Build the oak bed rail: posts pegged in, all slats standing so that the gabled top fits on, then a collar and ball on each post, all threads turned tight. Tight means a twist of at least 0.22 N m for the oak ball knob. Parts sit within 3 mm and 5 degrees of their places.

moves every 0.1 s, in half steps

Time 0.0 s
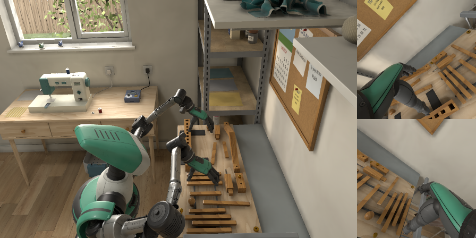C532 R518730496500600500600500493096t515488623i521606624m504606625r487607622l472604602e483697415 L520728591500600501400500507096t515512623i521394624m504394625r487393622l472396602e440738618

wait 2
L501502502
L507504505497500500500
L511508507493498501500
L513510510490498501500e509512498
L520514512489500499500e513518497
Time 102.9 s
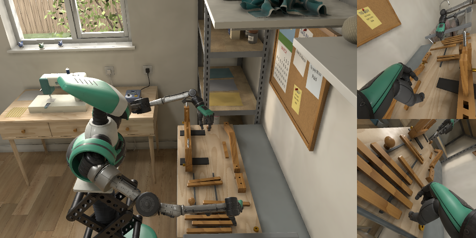C532 R554781487527596499501500600023t515521625i515573625m506544574r490540566l479539559e462734466 L531752633502595469432524569023t515480625i516427626m506457574r490460566l479461560e435734670

hold
hold
hold
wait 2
Re499512508
Re501520517
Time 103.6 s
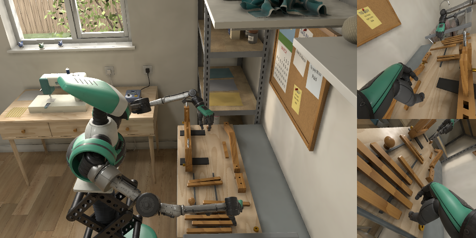C532 R554781487527596499501500600023t515521625i515573625m506544574r490540566l479539559e462735467 L531752633502595469432524569023t515480625i516427626m506457574r490460566l479461560e435734670

Re501520523
Re501516523
Re502516524
Re502516524
hold
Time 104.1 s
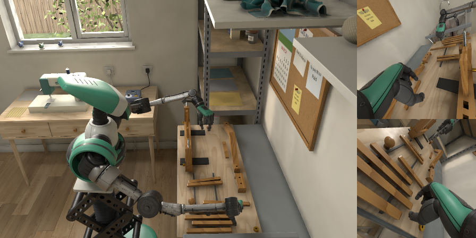C532 R554781487527596499501500600023t515521625i515573625m506544574r490540566l479539559e463740473 L531752633502595469432524569023t515480625i516427626m506457574r490460566l479461560e435734670

Re502506512
hold
hold
hold
R500518497t500507499i500496500
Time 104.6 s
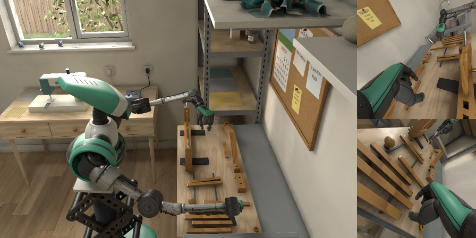C532 R554781487527596499501500600022t515521625i515573625m506544574r490540566l479539559e463740474 L531752633502595469432524569023t515480625i516427626m506457574r490460566l479461560e435734670

R500536497
R500532497t500506500
R500514497499502498500t500503500i500496500
Rt500503500i500496500
Rt500504500i500496500
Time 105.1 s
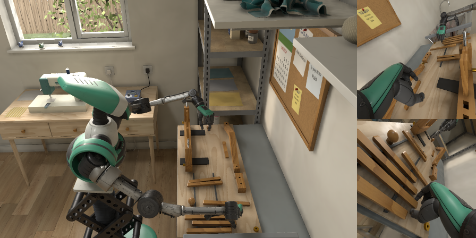C532 R554787486528596498502501600011t515529624i515567625m506544574r490540566l479539559e463741475 L531752633502595469432524569023t515480625i516427626m506457574r490460566l479461560e435734670

Ri500496500
Rt500503500i500496500
Rt500504500i500496500
R498498501t500501500i500499500
R498494501t500505499i501495499m500500499r500500499l500500499
R497490500t500507498i501493498m500500497r500500497l500500497
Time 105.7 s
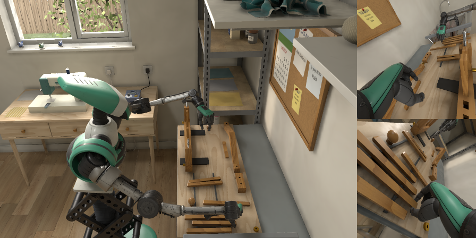C532 R554786486528596498502501600007t515532625i515564626m506544574r490540566l479539559e463742474 L531752633502595469432524569023t515480625i516427626m506457574r490460566l479461560e435734670

R494478500l501500497
R490466501t501509498i501492498m500500497r500500497
R482448500i501492498m500500497r500500497l501501498
R477440501m500500497l500500498
R484460500m500500497r500500497l500500498
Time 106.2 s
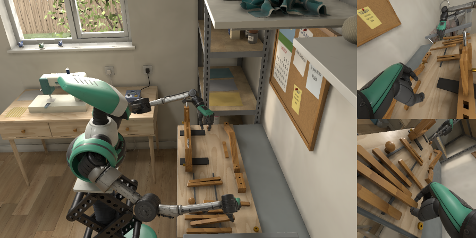C532 R551776486528596498502501600006t515533625i516563625m506544569r490540561l479540555e460744471 L531752633502595469432524569023t515480625i516427626m506457574r490460566l479461560e435734670

R494484500t500508498m500500497l500500498
Rm500500497r500501497l500501498
hold
Rm500500497l500501499
hold
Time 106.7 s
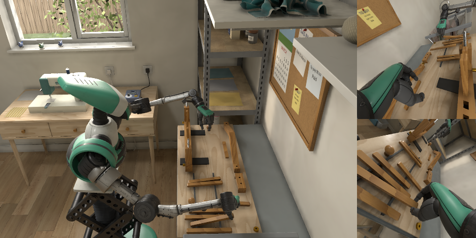C532 R550774486528596498502501600006t515533625i516563625m507544565r490541558l478541552e460744471 L531752633502595469432524569023t515480625i516427626m506457574r490460566l479461560e435734670

R488480502m500501498r500501499l500501499
R472446501500500497500
R455424499500500494500
R445420500501500492500
R440426501501500486500
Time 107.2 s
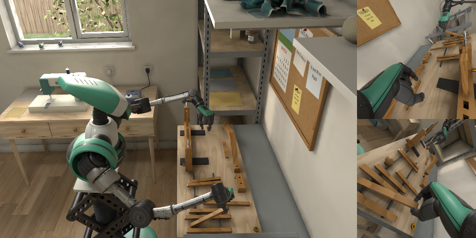C532 R542760487532595498502501600006t515533625i516563625m507545563r490542557l478542552e454747466 L531752633502595469432524569023t515480625i516427626m506457574r490460566l479461560e435734670

R438436501500498479500
R435446501501498473500
R435452501500500469500
R435456501500500466500
R434458503500500463500
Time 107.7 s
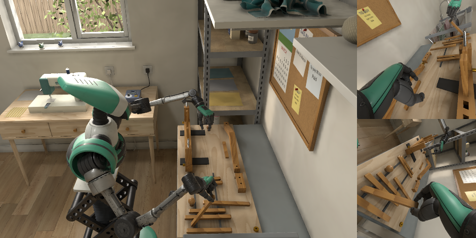C532 R525745488556583498502502600006t515533625i515563625m507545563r490542557l478542552e439757459 L531752633502595469432524569023t515480625i516427626m506457574r490460566l479461560e435734670

R440458507501500465500
R446456514501498467500t502508498r499501499e451532508
R460456524501498470500
R474458538499500474500
R493460553499500480500
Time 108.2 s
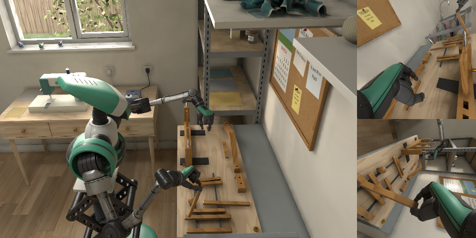C532 R514733493578563498501501600006t516533625i516563625m507545563r490543556l478542551e427764460 L531752633502595469432524569023t515480625i516427626m506457574r490460566l479461560e435734670

R510460570501500486500
R523464583502500490500e549490524
R528468592499498493500e559486532
R531472597500498494500e561484537
R527478603500500494500e558486543
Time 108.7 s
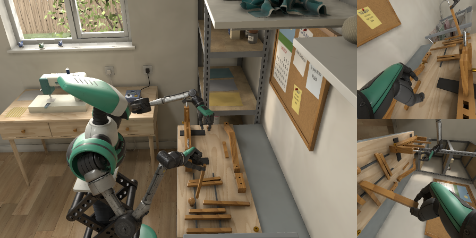C532 R520724515583556498501501600006t516533625i516563625m507545563r489543556l478542551e440761467 L531752633502595469432524569023t515480625i516427626m506457574r490460566l479461560e435734670

R522484605500500494500e550488549
R516488608e544490555
R511492609502498496500e538492557
R507498610500498494500e532494559
R504500612500500494500e528494563
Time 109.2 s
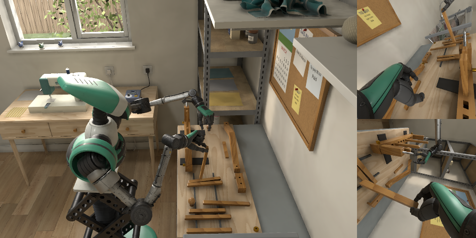C532 R524721544585552499501501600006t516533625i516563625m507545563r490543556l478542551e452758481 L531752633502595469432524569023t515480625i516427626m506457574r490460566l479461560e435734670

R501500612500500494500e530484551
R501500612e539466527
R501502612502498496500e544450515
R500502611500498494500e546442516
R496504609500498494500e545438525
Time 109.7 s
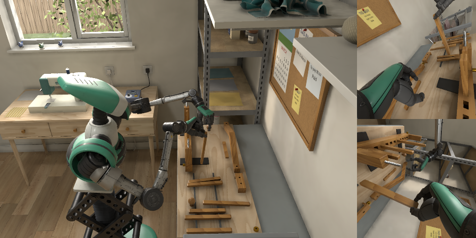C532 R525721574588548499501501600006t516533625i516563625m507545563r489543556l478542551e463748490 L531752633502595469432524569023t515480625i516427626m506457574r490460566l479461560e435734670

R490506608502500496500t500508498e535448541
R486508610502500496500
R479508608502498496500
R471510604502498496500e506478571
R463512598499498496500e514456556
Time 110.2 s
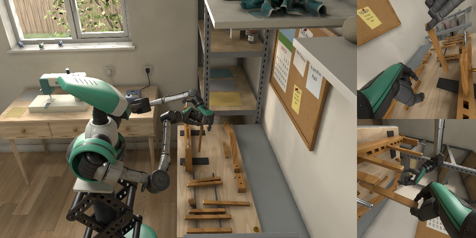C532 R521723602589545499501500600006t516533625i516563625m507545563r489543556l478542551e468739506 L531752633502595469432524569023t515480625i516427626m506457574r490460566l479461560e435734670

R460512589499500496500e518440545
R459514575500500497500e516438537
R456512559e510444531
R455512543502498499500e507456523
R460510527e505464515
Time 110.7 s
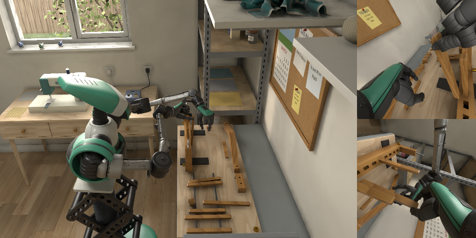C532 R510727621591542500500500600006t516533625i516563625m507545563r489543556l478542551e472724517 L531752633502595469432524569023t515480625i516427626m506457574r490460566l479461560e435734670

R465508514e504472507
R473506505500500500500e503478503
R482506500e503484500
R490502501e503484500
R494502500e503486497
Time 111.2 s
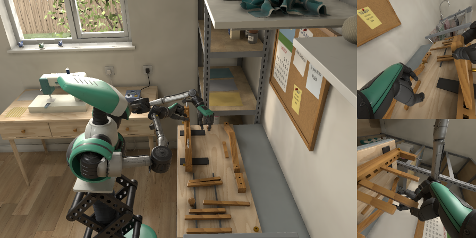C532 R503729623591542500500500600006t516533625i516563625m507545563r489543556l478542551e473718518 L531752633502595469432524569023t515480625i516427626m506457574r490460566l479461560e435734670

Re502492499
hold
hold
hold
hold
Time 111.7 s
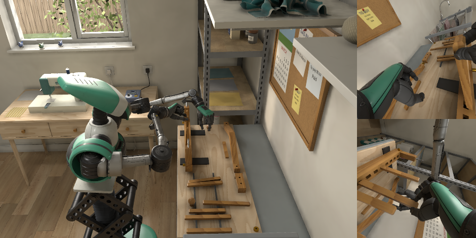C532 R503728623591542500500500600006t516533625i516563625m507545563r489543556l478542551e473717517 L531752633502595469432524569023t515480625i516427626m506457574r490460566l479461560e435734670

R503500500
R504502499e503486495
R506504498500498500500e505478490
R510504497e504482489
R510504497500498500500e503484492
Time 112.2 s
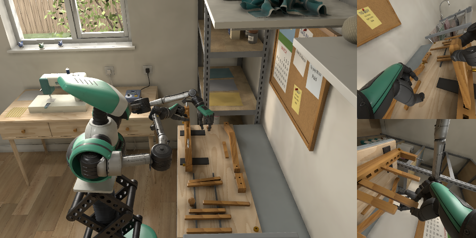C532 R505729623591542501499500600006t516533625i516563625m507545563r489543556l478542551e473714516 L531752633502595469432524569023t515480625i516427626m506457574r490460566l479461560e435734670

R506504498e503484495
hold
R500498500
hold
hold
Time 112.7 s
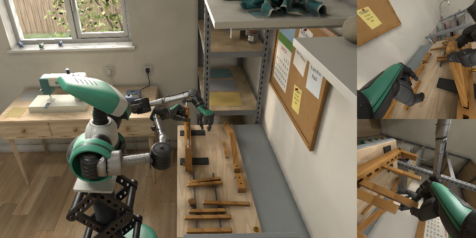C532 R505730623591542501499500600006t516533625i516563625m507545563r489543556l478542551e474712515 L531752633502595469432524569023t515480625i516427626m506457574r490460566l479461560e435734670

hold
hold
hold
R499502498
R497506500
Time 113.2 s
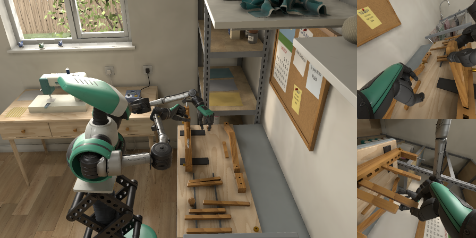C532 R505730623591542501499500600006t516533625i516563625m507545563r489543556l478542551e474712515 L531752633502595469432524569023t515480625i516427626m506457574r490460566l479461560e435734670

R497508500
R496508501500500497500
R494508502499500496500
R491506502499500496500
R491506502499500496500
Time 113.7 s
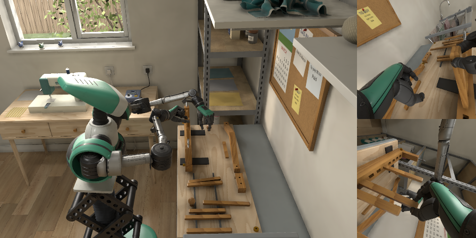C532 R504732623592540501499501600006t516533625i516563625m507545563r489543556l478542551e474713516 L531752633502595469432524569023t515480625i516427626m506457574r490460566l479461560e435734670

R491508502497500497500t499508498
R494508502497500497500
R497508500
R499510498
R500512500
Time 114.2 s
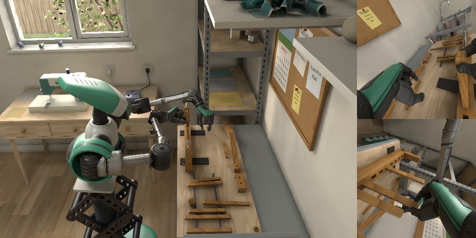C532 R503735624592538500499502600006t515533625i515563625m507545563r489543556l478542551e473714517 L531752633502595469432524569023t515480625i516427626m506457574r490460566l479461560e435734670

R500512500
R500510500
R499510498
R499510498
R500510500
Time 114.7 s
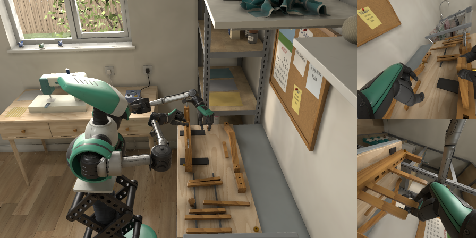C532 R503738623592538500499502600006t515533625i515563625m507545563r489543556l478542551e473716517 L531752633502595469432524569023t515480625i516427626m506457574r490460566l479461560e435734670

R500510500
R500508500
hold
hold
R499500498t501506498i501494498 L500490503500496500500
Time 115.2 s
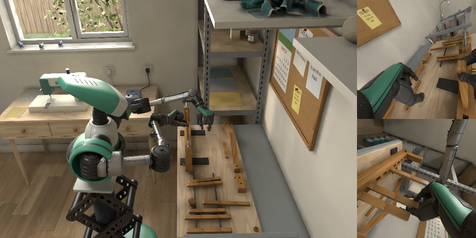C532 R503739624592538500499502600006t515533625i515563625m507545563r489543556l478542551e473717517 L531752633502595469431524569023t515480625i516427626m506457574r490460566l479461560e435734670

Rt500502499i500498499 L497476508497492500500
R497500500t500499500i500501500 L495456515496484501500
R496498501t500499500i500501500 L493438522494476502500
R487496500t500498500i500502500 L489420528493470501500
R477492498t500497500i500502500 L488408532490466501500
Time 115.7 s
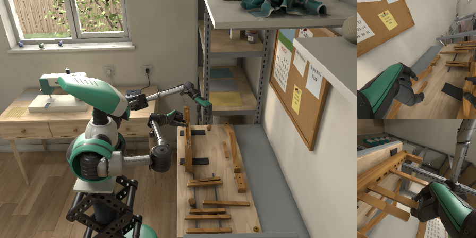C532 R501739624592538500499502600010t514531625i515566625m507545563r489543556l478542551e473717517 L530737639508593465419527552023t515480625i516427626m506457574r490460566l479461560e430729674

R457490492501500504500t500493500i500505500m500500502r500499501l500499501 L487400534490464501500
R437492485501500510500t500495500i500503500m500501504r500499504e500494500 L487396534490462501500
R418498475500500516500t501497500i500501500m500500506l501498504 L489398533490462501500
R413504466498500520500m500500506r500499507l501497504 L489398533490462501500
R430512452500502524500l501499505 L489400533490462503500
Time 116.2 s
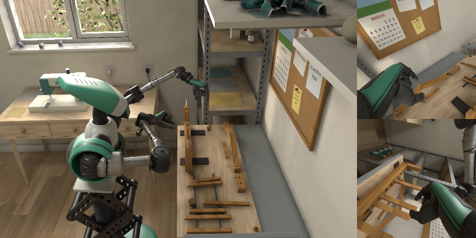C532 R482739618587549501498502600017t515525625i515569625m507545570r490541563l478539556e473717516 L527710648521590462406529518023t515480625i516427626m506457574r490460566l479461560e423718679

R458516439500502524500r500499505 L489402530491464502500
R493522424500502524500m500500502r500500502l500501503 L497418521490464501500
R522526412498502523500l500500502e508516401 L506440510490462501500
R537532402498502523500e501514384 L519472492491462502500
R542532401500502521500m499499501e490514380 L530502474491462502500
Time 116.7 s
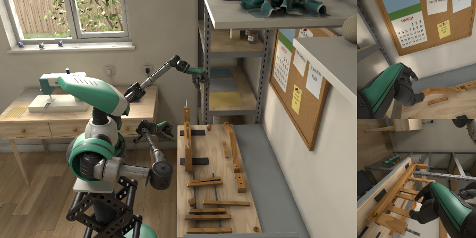C532 R483747595575566500499501600017t515525625i515569625m507545572r490540566l478539559e474722495 L529694651532587463406528482023t515480625i516427626m506457574r490460566l479461560e426714679

R542532401500500521500 L545532457490462501500
R542534401498500523500m500499501 L552552447490462501500
R543534403500502524500m500499501 L556564442490462501500
R543532403501502523500 L556564442490462501500
R542532401500500521500m500500501 L554568449490462501500
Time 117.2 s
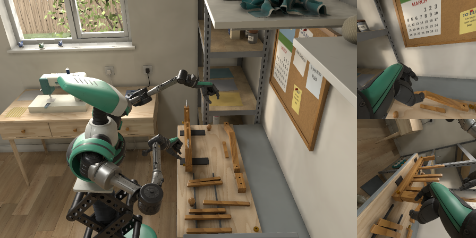C532 R494756569560580500499500600016t515525625i515569625m506543574r490540566l478539559e465725465 L543709637544584468418523448023t515480625i516427626m506457574r490460566l479461560e436720674

R542534401500500521500 L549570458491462502500
R543534403500502521500 L541576478491462502500e535528470
R543534403500502521500 L534582497490462501500
R543534403498500523500 L526590518490462501500
R542534404498500523500 L519594531490462501500
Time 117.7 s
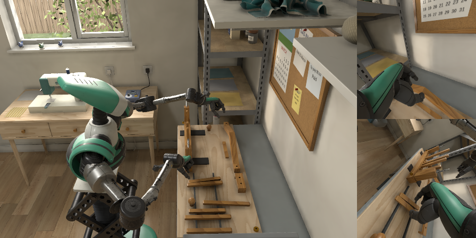C532 R504765542543590500500501600016t515525625i515569625m506544574r490540566l478539559e450722445 L553731636552582478441516421023t515480625i516427626m506457574r490460566l479461560e445728666

R542534404500500521500 L517596538491462502500
R543534403500500521500e472492477 L515598540491462502500
R544532404501500523500e483494486 L517596538490462501500
R550530410501500523500 L517596538490462501500
R561528424498500523500 L517598538491462502500e515526471
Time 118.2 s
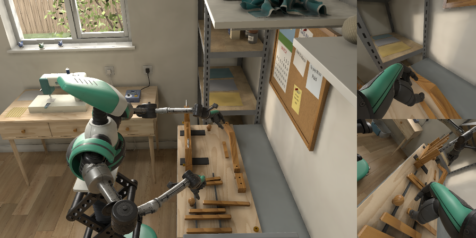C532 R516774517524597501500499600016t515525625i515569625m506544574r490540566l478539559e443721440 L558757646557581489471507404023t515480625i516427626m506457574r490460566l479461560e446738660

R577522439498500523500 L517596538493462501500e520524467
R593516455498500523500 L518590537493466501500e521522463
R602512468500502521500 L516586531493470501500e523522462
R594512478500502518500 L515574524494476502500
R577516482497500515500 L514560517496484501500
